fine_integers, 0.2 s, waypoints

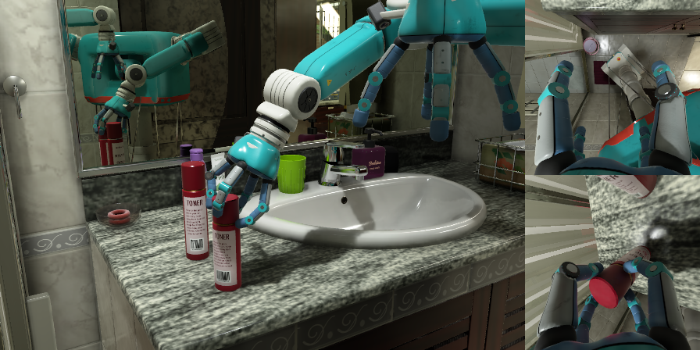R 572 -202 1077, 43 34 -84, -90 19 -39, 42, tips 0 -26 122, 29 0 122, 0 30 122, -27 0 122. L 285 -53 1250, 0 0 -100, 0 -100 0, 126, tips 0 73 123, 73 0 123, 0 -73 123, -73 0 123. Camera 325 455 1315, 26 -93 -25, -96 -27 -1
57173,-20243,107708,-16993,19146,-426,4212,0,-2581,12171,2910,0,12171,0,2971,12217,-2658,0,12201,28494,-5318,124980,31415,13,-17,12610,0,7274,12311,7282,0,12307,0,-7282,12307,-7282,0,12307

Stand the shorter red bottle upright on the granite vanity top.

57255,-20417,107528,-17009,19176,-409,5302,0,-3262,12217,3504,0,12210,0,3600,12265,-3312,0,12249,28526,-5321,125007,31419,14,-13,12610,0,7274,12311,7282,0,12307,0,-7281,12307,-7281,0,12307
